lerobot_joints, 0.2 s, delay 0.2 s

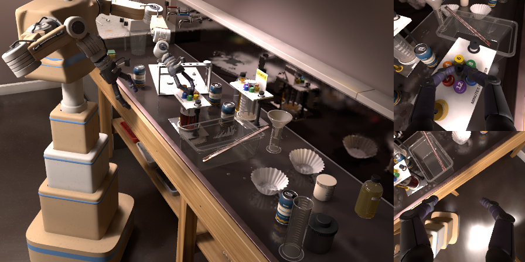R joints 102 80 -70 117 -84 4 -139, 414 -421 368, 54 17 -82, 3 -98 -18, 84, tips 0 -51 146, 0 50 146. L joints 82 20 -99 91 -32 -38 -157, 560 44 207, 68 -36 -64, -46 -89 0, 11, tips 0 13 146, 0 -14 146. Torso joints 626. Base. Camera 815 -1776 1059, -10 86 -50, 99 15 7
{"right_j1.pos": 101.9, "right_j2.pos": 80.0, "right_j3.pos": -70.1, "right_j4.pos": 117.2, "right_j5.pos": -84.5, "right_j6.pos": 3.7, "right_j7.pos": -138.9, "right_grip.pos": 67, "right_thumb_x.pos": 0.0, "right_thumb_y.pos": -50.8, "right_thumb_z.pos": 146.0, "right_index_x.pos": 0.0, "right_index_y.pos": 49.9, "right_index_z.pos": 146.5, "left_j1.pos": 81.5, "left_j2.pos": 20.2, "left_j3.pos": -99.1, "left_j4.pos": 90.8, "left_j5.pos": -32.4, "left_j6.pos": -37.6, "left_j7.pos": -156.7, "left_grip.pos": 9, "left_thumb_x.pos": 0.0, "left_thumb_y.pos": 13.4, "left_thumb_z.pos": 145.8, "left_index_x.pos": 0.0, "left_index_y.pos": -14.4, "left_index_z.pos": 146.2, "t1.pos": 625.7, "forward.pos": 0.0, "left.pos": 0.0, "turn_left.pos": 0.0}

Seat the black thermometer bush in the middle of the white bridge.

{"right_j1.pos": 101.8, "right_j2.pos": 79.7, "right_j3.pos": -70.1, "right_j4.pos": 116.9, "right_j5.pos": -84.5, "right_j6.pos": 3.6, "right_j7.pos": -139.0, "right_grip.pos": 67, "right_thumb_x.pos": 0.0, "right_thumb_y.pos": -50.8, "right_thumb_z.pos": 146.0, "right_index_x.pos": 0.0, "right_index_y.pos": 50.1, "right_index_z.pos": 146.5, "left_j1.pos": 80.8, "left_j2.pos": 20.0, "left_j3.pos": -99.8, "left_j4.pos": 89.9, "left_j5.pos": -30.9, "left_j6.pos": -37.3, "left_j7.pos": -157.6, "left_grip.pos": 0, "left_thumb_x.pos": 0.0, "left_thumb_y.pos": 3.5, "left_thumb_z.pos": 141.2, "left_index_x.pos": 0.0, "left_index_y.pos": 1.3, "left_index_z.pos": 139.6, "t1.pos": 625.5, "forward.pos": 0.0, "left.pos": 0.0, "turn_left.pos": 0.0}
